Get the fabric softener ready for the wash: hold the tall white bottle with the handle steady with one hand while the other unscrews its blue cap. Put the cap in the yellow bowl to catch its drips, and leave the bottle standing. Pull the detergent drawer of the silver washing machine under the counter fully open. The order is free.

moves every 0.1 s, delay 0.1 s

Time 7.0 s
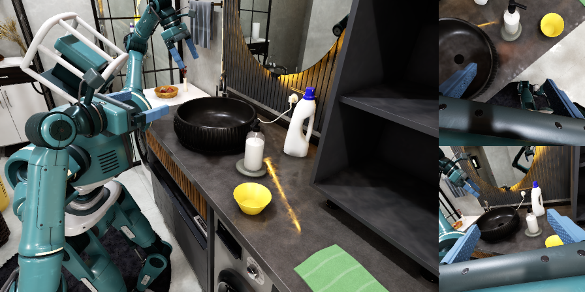C530 R457556397554508584583507445110e420618315 L473558500543590492466508406110e410553551

hold
L504501501499500500500
L510503502498499499500
L522507504496498497500
L535511506495497496500
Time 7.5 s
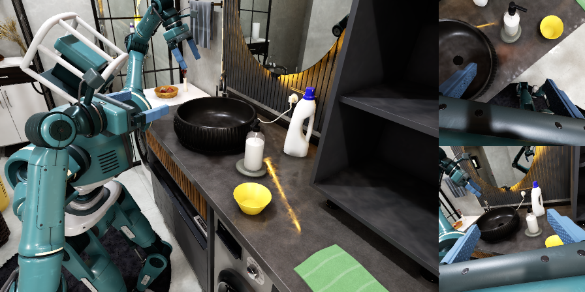C530 R457556397554508584583507445110e420618315 L478560501544589490467506406110e412554552

L546515509493497495500
L553517511492496493500
L557518513492496491500
L557518514493496490500
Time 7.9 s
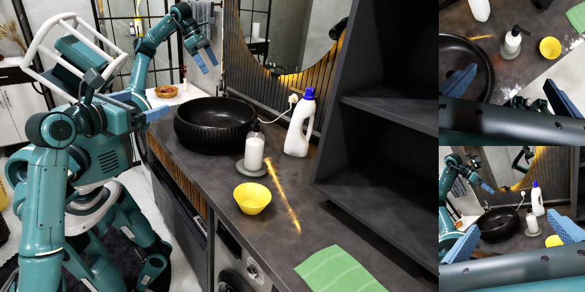C530 R457556397554508583583507445110e420618315 L499567506553583484473499404110e420559556

L557518515494495489500
L557518516494495487500
L555518517495496486500
L553518518496496486500e517519508
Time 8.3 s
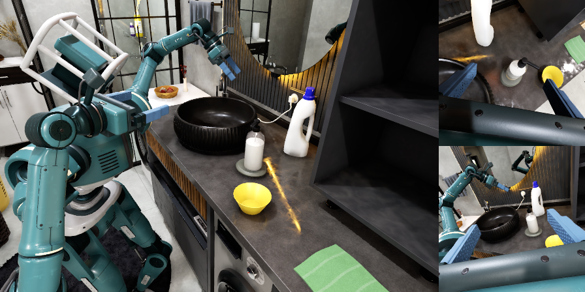C530 R457556397554508583583507445110e420618315 L523575512567572482479495402110e427565559

L553517518497496485500e518519507
L554518519497496484500
L555518521497497482500
L556518523498497481500
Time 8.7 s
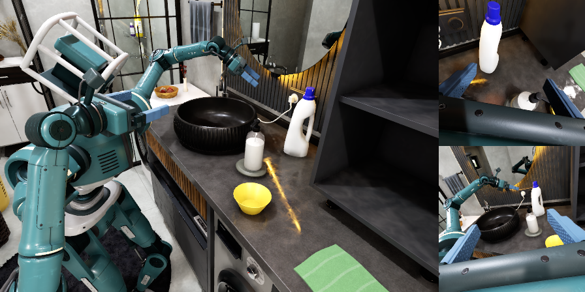C530 R457556397554508583583507445110e420618315 L546583521582554483483495402110e435573561

L552518523499497481500
L547516520500498481500
L536512516500499485500
L524508511500499490500
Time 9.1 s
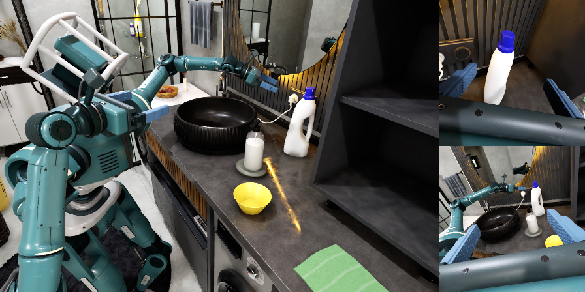C530 R457556397555508583583507445110e420618315 L565590529593533485485499401110e442576560

L512503506500499494500
L504500502500500497500
L501499501
hold
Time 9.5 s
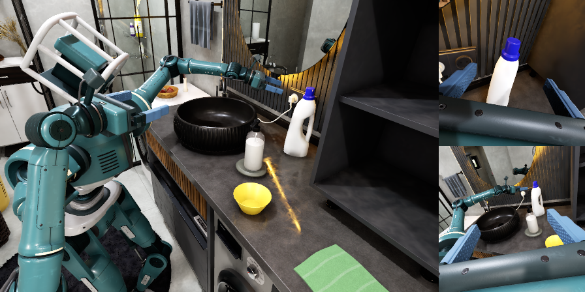C530 R457556397554508583583507445110e420618315 L569591531595527486485500401110e444577560

hold
L502502500
L505507500
L511514499
L518522499
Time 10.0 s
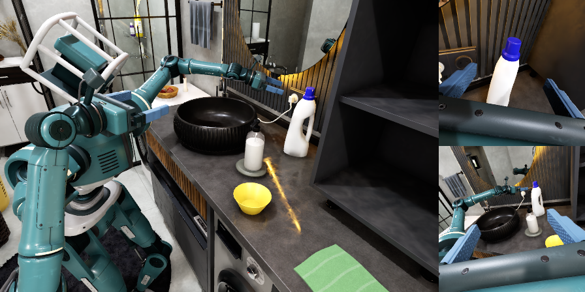C530 R457556397554508583583507445110e420618315 L570593531595527486485500401110e446577559

L523527499
L526530498
L527527498
L526522497
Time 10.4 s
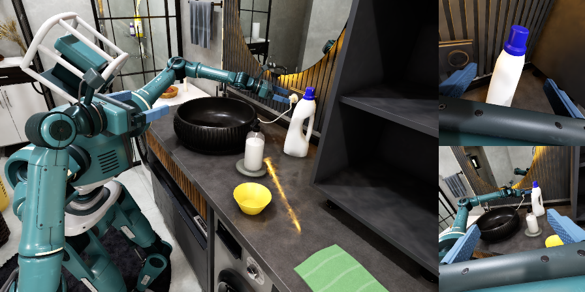C530 R457556397554508583583507445110e420618315 L580605530595527485485500401110e457580553

L526516497
L527513497500499500500
L526510497
L524509498
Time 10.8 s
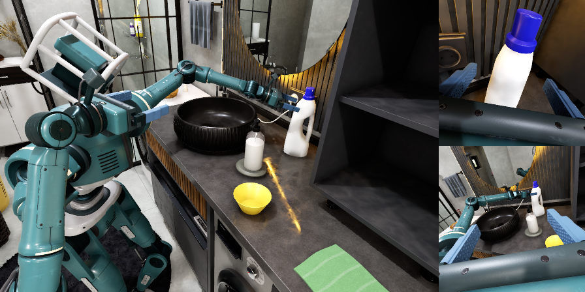C530 R457556397555508583583507445110e420618315 L592612529595527486485500401110e468579543

L518505499
L512503499
L506502500
hold
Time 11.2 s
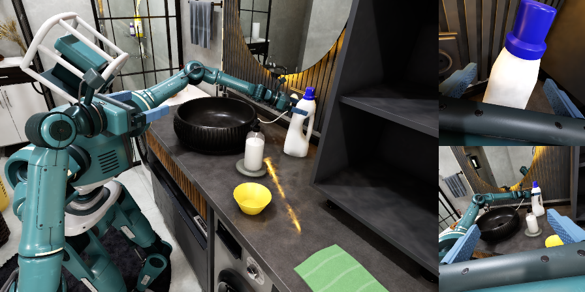C530 R457556397555508583583507445110e420618315 L598614528595527486485500401110e474578534

hold
L500500500500500500460
L500500500500500500460
L500500500500500500460
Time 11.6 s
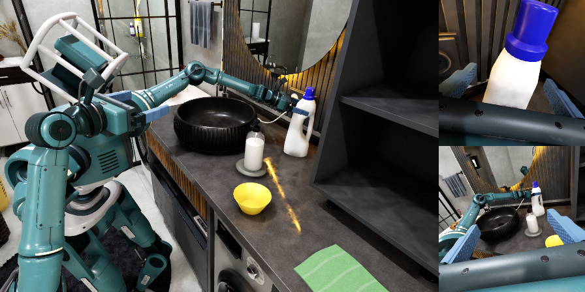C530 R457556397554508583583507445110e420618315 L599614528595527486485500401101e474578534

L500500500500500500460
L500500500500500500460
L500500500500500500460
L500501502500500500460
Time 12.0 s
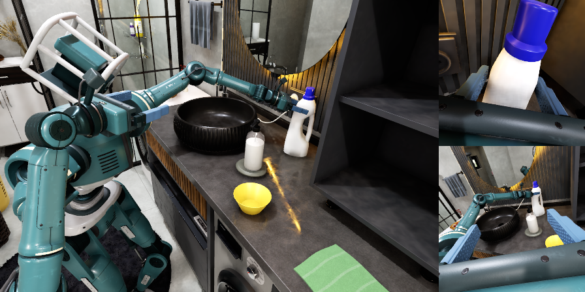C530 R457556397554508584583507445110e420618315 L599614527595527486485500401071e474578534

L500501502500500500490
L500501501500500500490
L500501501500500500490
hold
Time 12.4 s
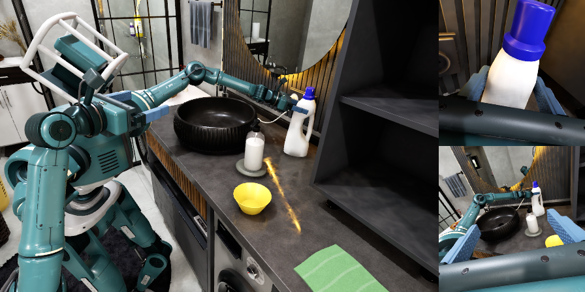C530 R457556396554508584583507445110e420618315 L599614527595527485485500401071e474578534

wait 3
L500499501
L500496501
L500492499
L498486495
R500500500500501503500 L496480485500503499500
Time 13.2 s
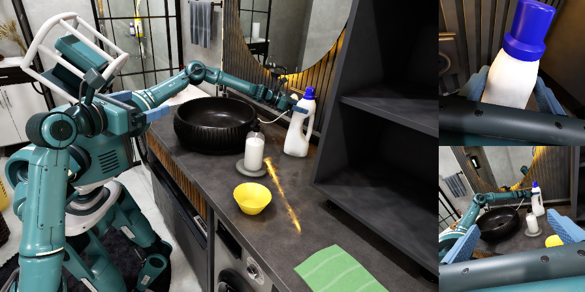C530 R457556397554508583583507445110e420618315 L599614527595528485485500401071e474576532

R499500500501502506460 L493475474499505498500
R500500500502505512460 L490475463499507497500
R502501502503507517460 L488479458499508498490
R503501505503508522464 L485481454499510498490e492492505
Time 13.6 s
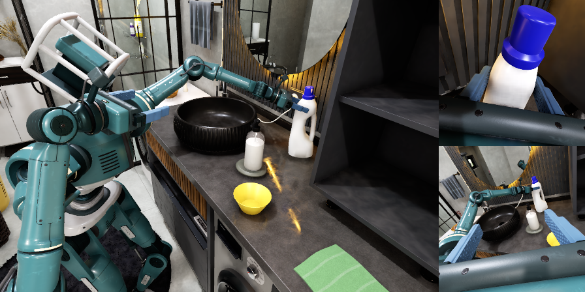C530 R458556397557514581579519441094e419612314 L596608516593529479478500403065e472570530

R504502505504510526500 L482481449499511498490
R504502504505512528500 L478476449499510497490
R505502505505514530500 L475477450500510498490
R505502505505515530500 L473478454500510498500
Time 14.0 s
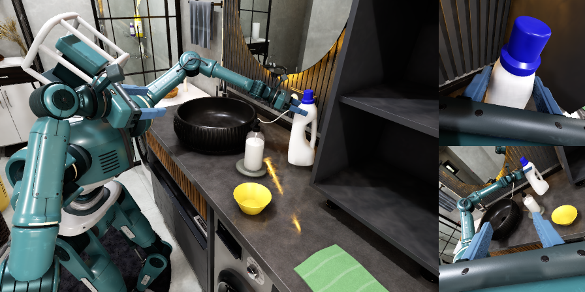C530 R461557400560532573555550433062e422598316 L588603495589529466464500407065e468565532

R505502505506516530500 L472480455500510498500
R505503506506518530500 L469478458499510498500
R505503506505519529500 L466478459499510498500
R505502506505520528500 L464478461499510498500
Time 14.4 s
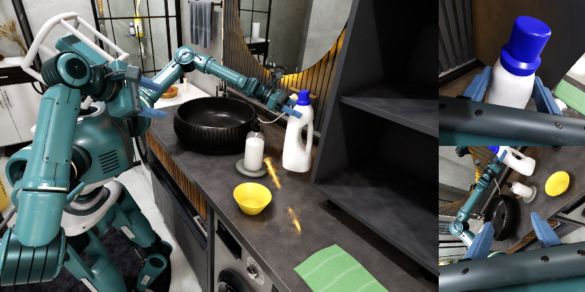C530 R464559402557554562510571430062e426585321 L576597476583529453451500413065e463561533

R506502506505521528500 L463479464499510498500
R506503506505522527500 L462480467499509498500
R506503506504523526500 L462481469499509498500e490501512
R507502506503524525500 L460481471499509498500e489497509
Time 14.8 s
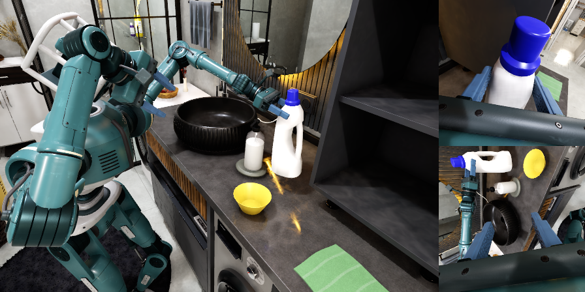C530 R467560405548572550459569440062e430575329 L561591461577529443440500420064e458558536

R507502507502525525500 L457482470499510498500e487493505
R507502506501525524500e501473522 L455483471499511498500e485492504
R507503506499526523500e495470521 L453485472499511498500e485492504
R507502506498526520500e490467522 L452487474499511498500e486492504
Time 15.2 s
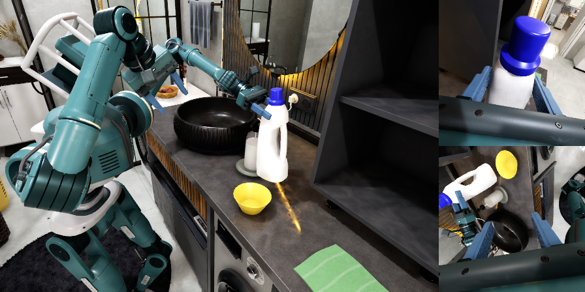C530 R471561408534587536419547464062e431563338 L543587448567529432429500430064e452554537

R508502507497525518500e488467524 L451489474498512499500e486493503
R508502506496526517500e488468530 L450493475499513499500e488496503
R509502506494527517500e491470536 L450495475499514498500e492499505
R510502506493527516500e493472542 L451499476499515499500e497503505
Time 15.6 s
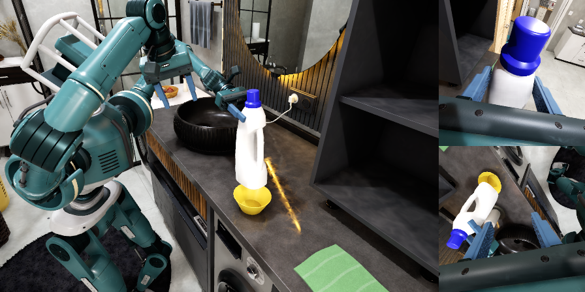C530 R475562410519596520402520498062e427549351 L522585436554529421417500444064e446550537

R511502506492526514500e495476546 L452502476498515499500e502505505
R509501505492523511500e497483544 L454505477499515499500e506508504
R507501504493518508500e500489538 L456508478499515499500e511510503
R504501503494512505500e502495526 L458511478499516500500e516511501
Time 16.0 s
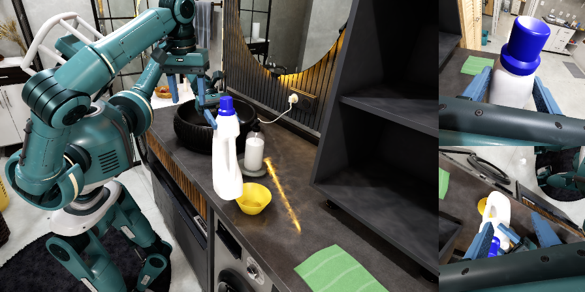C530 R480563413504600505405502532062e426542369 L502588425535529411407500463064e448552538

R503501502496508503500e504499516 L458513478498517499500e520513498
L464512481498515499500e519512496
L471510484499512500500e517510494
L480507489499509500500e513507495
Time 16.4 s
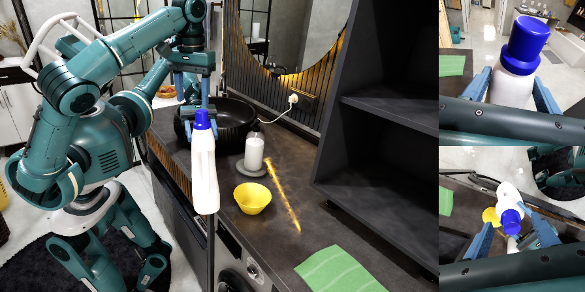C530 R481563414500600500409500542062e427541374 L486594416514528405401500485064e456556535

L487503494499506500500e508505497
L494499499e503504500
Le501503501
L499496501498500499500e501503502
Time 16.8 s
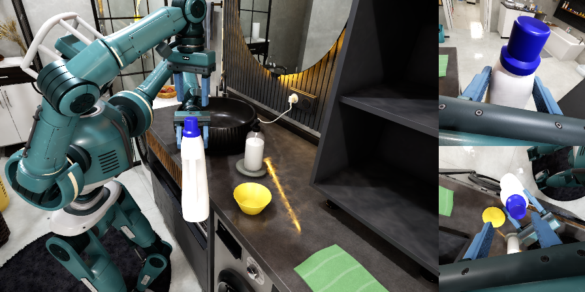C530 R481563413500600500409500542062e427541373 L481597413507529404400499492064e457556534

Le501503502
Le501504502
L500497501498500500500e501502501
hold
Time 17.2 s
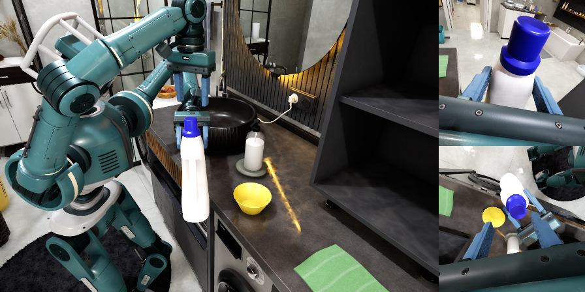C530 R481563413500600500409500541062e427541373 L481597413507528404400500492064e458556534

L499496501498500499500
hold
hold
hold
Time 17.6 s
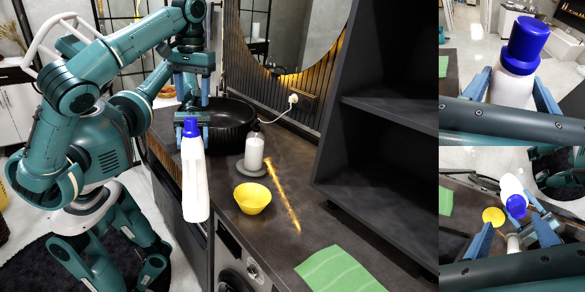C530 R481563414500600500409500541062e427541373 L481597413507528404400500492064e458557534

hold
hold
R498499501 L499495501
hold
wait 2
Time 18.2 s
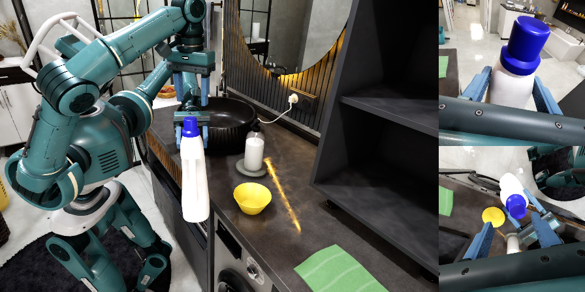C530 R481563414500600500409500541062e427541373 L481597413507528404400500492064e458556534

hold
R498503501498500500504
R497508503497500500500
R496515505495500500500
R496520505494500499500
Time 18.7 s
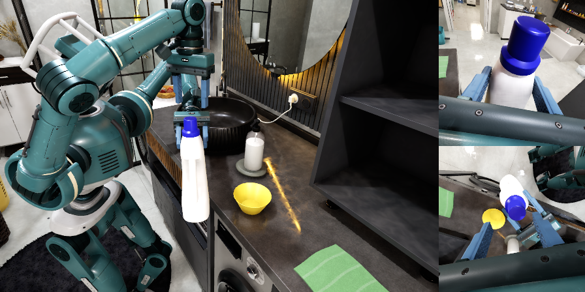C530 R480567415500600496409502541066e426541373 L481597413507528404400500492064e458556534

R496524504494500499500
R496526503495500499500
R497527501
R499525499
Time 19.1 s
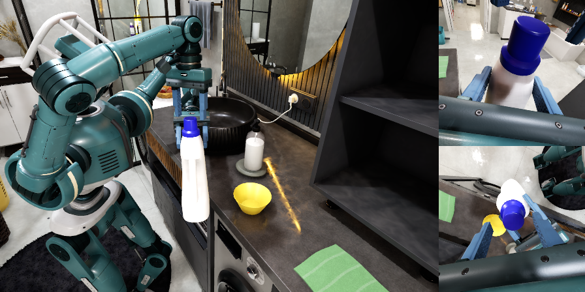C530 R479578416501599489409506541066e425541372 L481597413507528404400500492064e458556534

R499522497
R499518498
R499512499
R499508500
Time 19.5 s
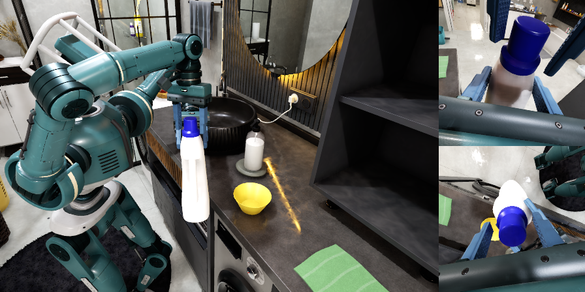C530 R479586415501599489409506541066e426542368 L481597413507528404400500492064e458556534

R499504500
hold
hold
R499499500500500500460
R499499500500500500460
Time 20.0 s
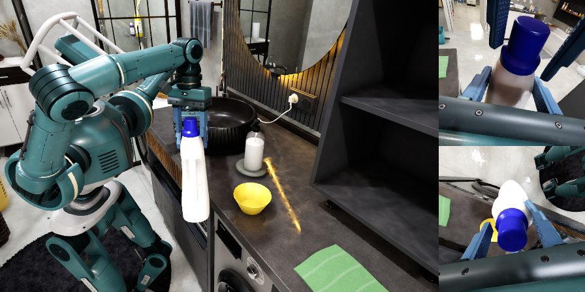C530 R479587415501599489409506541066e426542368 L481597413507528404400500492064e458556534

R500499500500500500460
R499500500500500500460
R499500500500500500460
R499500500500500500490
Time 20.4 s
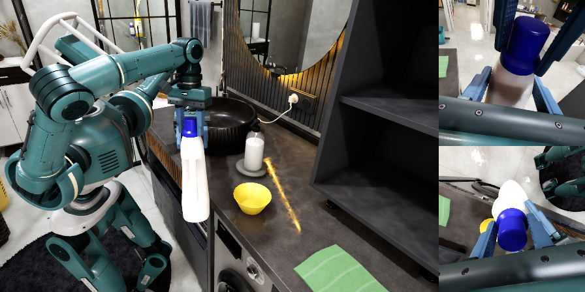C530 R479587415501599489409505541048e426542368 L481597413507528404400500492064e458556534

R499498500500500500490
R499497501499500500490
R499495501
R499495501
R499495500
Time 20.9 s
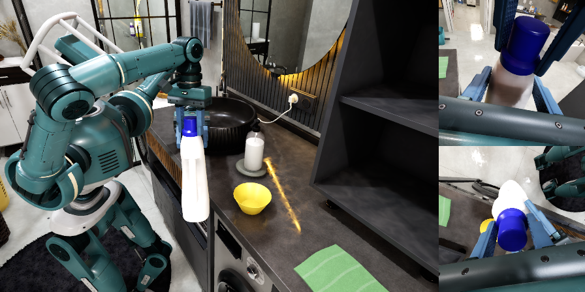C530 R479586415501599488409505541048e426542368 L481596413507527404400500492064e458556535

hold
hold
R500494500
R499492500
R499491500
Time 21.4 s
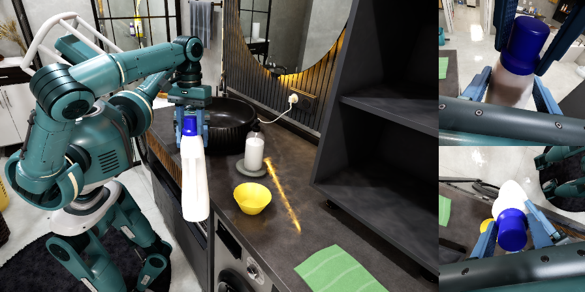C530 R479586415501599489409505541048e426542368 L481596413507526404400500492064e458557535

R499491500
hold
hold
hold
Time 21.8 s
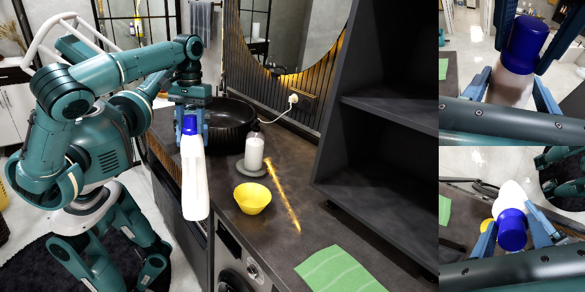C530 R479585415501599489409505541048e426542368 L481595413507526404400500492064e458557535

L499497501499500500500
hold
hold
hold
L499503500501500500516
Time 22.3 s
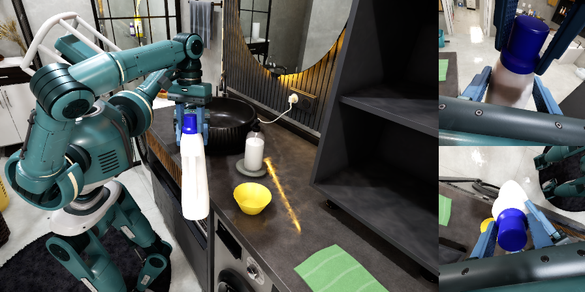C530 R479584415501599489409505541048e426542369 L481594413507525403400500492064e458557535

hold
L499501500
hold
hold
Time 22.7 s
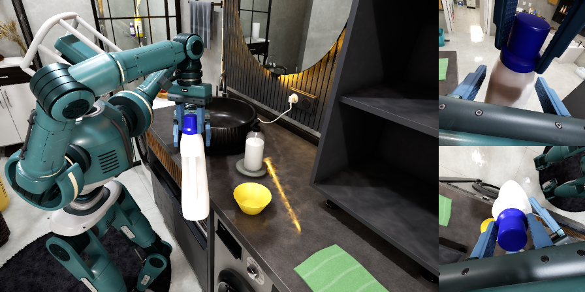C530 R479585415500599489409505541048e426542369 L481595413507526404400500492080e458557535

R499494501 L499502499
R499493501 L499505498501501500500
R499490501 L499505496500501500500
R499488500 L499502493498502499500
R499487500 L499501493497502500500
